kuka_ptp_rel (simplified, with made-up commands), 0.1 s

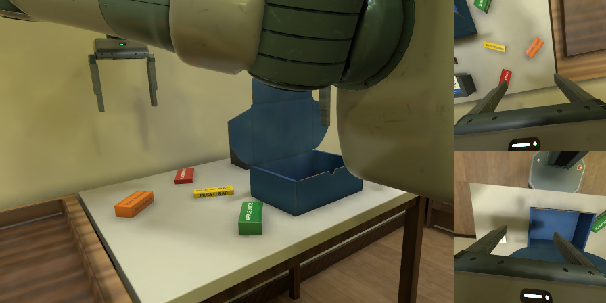R joints 81 45 -60 141 -75 110 -83, 394 -209 190, -1 0 -100, 0 100 0, 128. L joints 109 38 -98 80 104 -97 41, 690 285 260, -1 0 -100, 0 100 0, 128. Torso joints 610. Base. Camera -179 477 322, 85 -47 -24, -50 -86 -6

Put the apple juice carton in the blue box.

R: PTP_REL {A1 -0.05, A2 0.01, A3 -0.03, A4 -0.09, A5 -0.07, A6 0.01, A7 -0.11}
L: PTP_REL {A1 -0.05, A2 -0.07, A3 -0.01, A4 -0.14, A5 -0.01, A6 0.00, A7 -0.08}
SET_base({forward -20.0, left 0.0, turn_left 0.00})
